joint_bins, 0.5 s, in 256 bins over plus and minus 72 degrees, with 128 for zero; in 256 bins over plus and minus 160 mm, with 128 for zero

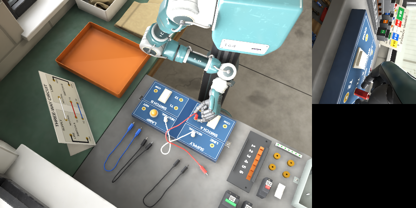R joints -17 26 -79 108 -70 -93 34, 169 -67 50, 38 -72 -59, 86 51 -7, 13, tips 15 27 124, 15 66 125, 7 44 69, -10 41 63, -22 40 56. Torso joints 882. Base. Camera 634 -103 1113, -41 -13 -90, -21 98 -5

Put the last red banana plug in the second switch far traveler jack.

129 122 120 132 125 117 120 40 128 128 128 128 128 128 128 128 130 128 127 130 128 128 130 128 128 128 128
